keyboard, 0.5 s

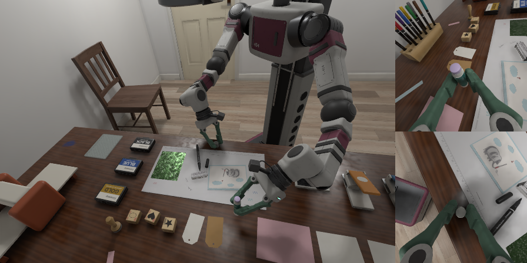R 5 574 566, 29 88 -37, -80 0 -61, 19. L 49 521 260, -79 56 -24, -28 1 96, 18. Camera 1347, -9 66 75, 99 13 0

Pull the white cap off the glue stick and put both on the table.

R> x19 L> d2 f36 s8 i1 q7 x18
